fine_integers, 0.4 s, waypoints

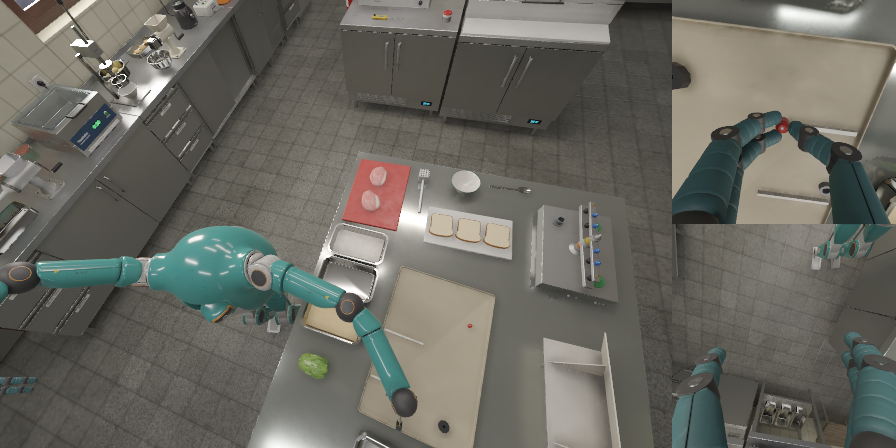R 385 -456 444, 0 0 -100, 0 100 0, 126, tips 0 -75 146, 12 74 147, -12 74 147. L 434 692 74, 2 5 -100, -30 -95 -5, 6, tips 0 13 146, 12 -11 147, -12 -10 146. Base. Camera 348 599 1257, -46 -10 -88, 0 99 -12
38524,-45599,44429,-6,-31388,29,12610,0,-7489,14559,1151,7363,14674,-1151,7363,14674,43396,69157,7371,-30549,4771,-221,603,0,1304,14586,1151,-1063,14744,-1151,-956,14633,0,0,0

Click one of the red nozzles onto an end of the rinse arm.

38425,-45658,44382,-6,-31376,30,12610,0,-7489,14559,1151,7363,14674,-1152,7363,14674,43396,69157,17371,-30588,4911,-110,0,0,741,14377,1152,-477,14538,-1152,-664,14539,37,3,1
